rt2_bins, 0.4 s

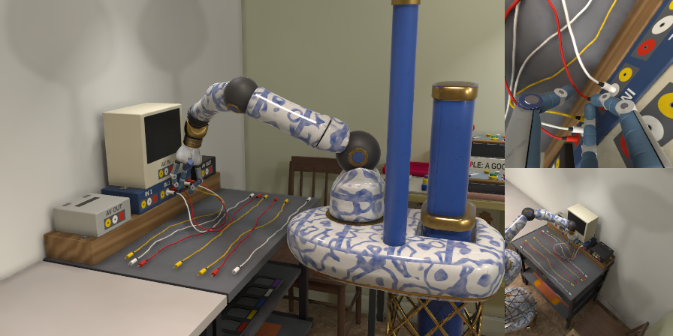R 677 -152 113, 28 4 -96, 96 0 29, 21, tips 0 -34 147, 8 7 146, -9 7 147. Base. Camera -211 1329 608, 38 -89 -25, -92 -39 -2

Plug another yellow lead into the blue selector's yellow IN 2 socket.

0 102 159 149 128 141 164 216 128 128 128 133 127 130 123 128 130 128 128 128
